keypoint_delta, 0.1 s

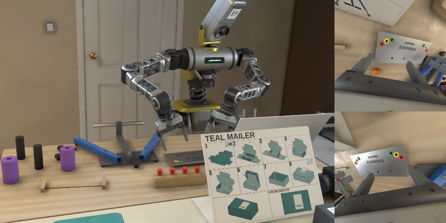R 57 578 1473, 32 94 11, -89 34 -30, 93. L 241 574 1541, -31 95 -9, -90 -32 -30, 93. Base. Camera 670, 1 28 96, 100 -4 0

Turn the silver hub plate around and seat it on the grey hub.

R500500500 L495504493497496497495500497 B500500500
